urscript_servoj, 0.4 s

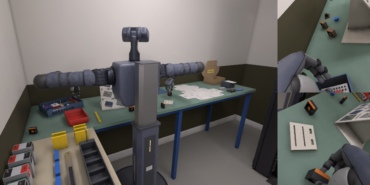R joints 74 104 -88 101 121 -83 -107, 290 -509 74, 4 -12 -99, -14 98 -12, 8, tips 15 30 124, 16 61 125, 7 45 63, -10 42 56, -22 42 51. L joints 79 73 -85 94 120 -62 -43, 491 328 100, -15 -11 -98, -53 85 -1, 16, tips 15 -32 125, 24 -62 125, 6 -62 125, -10 -40 66, -21 -40 59. Torso joints 694. Base. Camera -887 467 547, 84 -45 -31, -47 -88 1
servoj([1.2948, 1.8172, -1.5283, 1.7642, 2.1123, -1.4443, -1.8670]) # right
rq_move(235) # right
set_thumb([0.015, 0.030, 0.124]) # right
set_index([0.016, 0.061, 0.125]) # right
set_middle([0.007, 0.045, 0.063]) # right
set_ring([-0.010, 0.042, 0.056]) # right
set_little([-0.022, 0.042, 0.051]) # right
servoj([1.3857, 1.2816, -1.4841, 1.6411, 2.0942, -1.0884, -0.7585]) # left
rq_move(213) # left
set_thumb([0.015, -0.032, 0.125]) # left
set_index([0.024, -0.062, 0.125]) # left
set_middle([0.006, -0.062, 0.125]) # left
set_ring([-0.010, -0.040, 0.066]) # left
set_little([-0.021, -0.040, 0.059]) # left
set_torso([0.694])
set_base([0.000, 0.000, 0.0000])

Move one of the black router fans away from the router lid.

servoj([1.2718, 1.8090, -1.5644, 1.7522, 2.1078, -1.4029, -1.9046]) # right
rq_move(255) # right
set_thumb([0.016, 0.039, 0.122]) # right
set_index([0.017, 0.052, 0.122]) # right
set_ring([-0.011, 0.042, 0.057]) # right
set_little([-0.022, 0.042, 0.050]) # right
servoj([1.3859, 1.2823, -1.4841, 1.6424, 2.0936, -1.0879, -0.7581]) # left
set_middle([0.007, -0.062, 0.125]) # left
set_ring([-0.010, -0.041, 0.065]) # left
set_base([0.000, 0.000, 0.0001])
